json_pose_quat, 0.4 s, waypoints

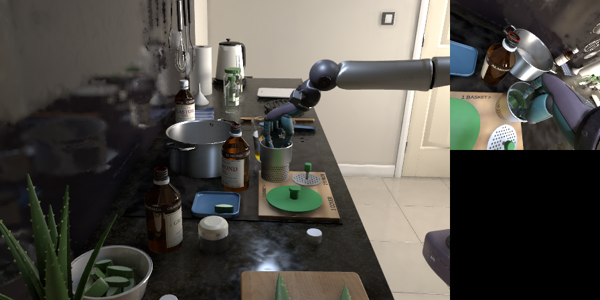R 521 -260 99, 0 0 -100, 68 -74 0, 11, tips 15 29 124, 15 65 126, 7 44 74, -10 41 66, -21 39 59. Base. Camera 900 782 520, -20 -91 -37, -98 22 0
{"arm": {"position": [0.521, -0.260, 0.099], "rotation": [0.002, 0.932, 0.364, 0.001], "gripper": 0.011, "thumb": [0.015, 0.029, 0.124], "index": [0.015, 0.065, 0.126], "middle": [0.007, 0.044, 0.074], "ring": [-0.010, 0.041, 0.066], "little": [-0.021, 0.039, 0.059]}, "base": [0.000, 0.000, 0.000]}

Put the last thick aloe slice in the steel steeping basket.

{"arm": {"position": [0.521, -0.237, 0.152], "rotation": [-0.011, 0.952, 0.306, 0.015], "gripper": 0.013, "thumb": [0.015, 0.027, 0.124], "index": [0.015, 0.066, 0.125], "middle": [0.006, 0.044, 0.074], "ring": [-0.010, 0.041, 0.065]}}
